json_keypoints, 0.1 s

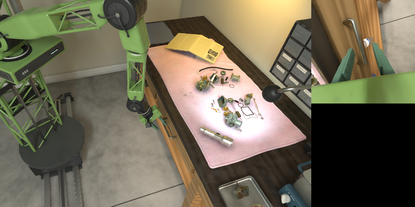R 859 130 81, 53 22 -82, -60 -58 -55, 46. Base. Camera 1113 -592 1077, -26 63 -73, 91 42 4
{"arm": {"points": [795.0, 103.4, 179.4, 878.7, 148.7, 99.3, 838.9, 110.5, 63.2]}, "base": [0.0, 0.0, 0.000]}

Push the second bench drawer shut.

{"arm": {"points": [766.9, 83.0, 198.6, 854.7, 132.4, 122.1, 806.5, 86.2, 78.5]}}
